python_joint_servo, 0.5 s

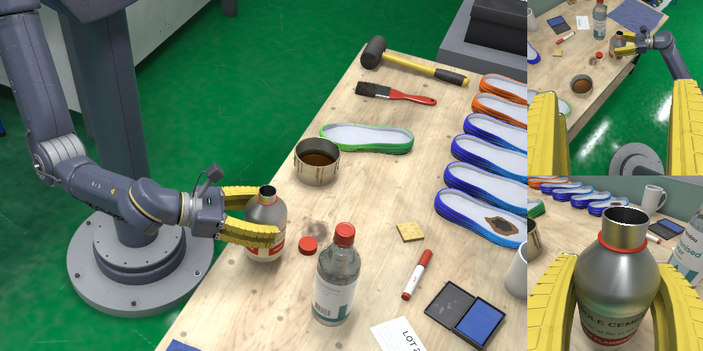R joints 26 13 3 87 -132 74 -75, 742 -204 107, 66 70 -26, 73 -68 1, 77. L joints 87 47 -46 143 -129 99 35, 453 108 465, 56 -58 -59, -58 -78 21, 110. Camera 1198 -819 983, -43 56 -70, 77 63 2
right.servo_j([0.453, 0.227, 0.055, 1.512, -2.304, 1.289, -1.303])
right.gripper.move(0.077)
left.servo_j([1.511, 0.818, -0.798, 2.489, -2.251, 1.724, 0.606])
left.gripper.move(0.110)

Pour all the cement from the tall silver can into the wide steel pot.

right.servo_j([0.506, 0.208, -0.046, 1.610, -2.393, 1.257, -1.405])
right.gripper.move(0.067)
